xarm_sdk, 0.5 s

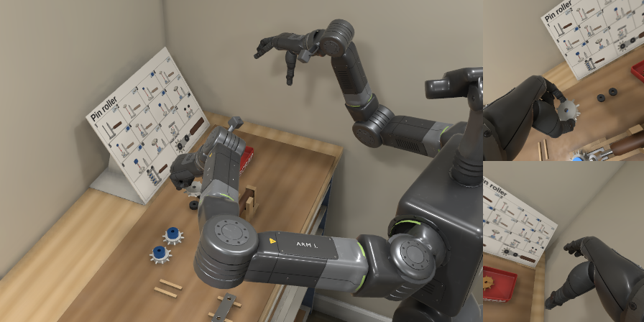R 597 -183 331, 38 0 -92, 92 0 38, 96, tips 15 -12 123, 21 106 124, 4 106 125, -13 107 122, -28 104 102. L 556 199 188, 5 -15 -99, -97 -26 -1, 24, tips 16 -19 124, 15 -71 126, 7 -45 63, -10 -43 56, -22 -42 51. Base. Camera -148 914 1100, 47 -61 -64, -78 -62 1
right.set_servo_cartesian([597.2, -182.9, 331.1, 157.4, 0.3, 90.0])
right.set_gripper_position(850)
right.move_thumb(15.0, -12.1, 123.1)
right.move_index(21.1, 105.7, 124.2)
right.move_middle(4.0, 106.3, 125.3)
right.move_ring(-12.5, 106.7, 121.6)
right.move_little(-28.1, 104.4, 102.2)
left.set_servo_cartesian([556.1, 199.5, 188.0, -179.3, -9.1, -75.1])
left.set_gripper_position(208)
left.move_thumb(15.6, -19.2, 124.2)
left.move_index(15.5, -70.9, 125.6)
left.move_middle(6.7, -44.6, 63.1)
left.move_ring(-9.9, -42.5, 56.0)
left.move_little(-21.9, -42.1, 50.7)
base.move(0.0, 0.0, 0.0)

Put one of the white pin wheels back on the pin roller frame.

right.set_servo_cartesian([596.9, -182.0, 331.1, 157.4, 0.4, 90.0])
right.move_thumb(14.9, -12.0, 123.1)
right.move_index(21.1, 105.6, 124.2)
right.move_ring(-12.6, 106.7, 121.6)
left.set_servo_cartesian([462.3, 229.9, 186.4, -180.0, -9.2, -74.6])
left.set_gripper_position(72)
left.move_thumb(17.8, -44.0, 117.8)
left.move_index(18.6, -47.2, 118.0)
left.move_middle(6.7, -44.1, 63.4)
left.move_ring(-10.0, -42.7, 56.0)
left.move_little(-21.4, -41.7, 51.0)
base.move(-0.1, 0.0, 0.0)
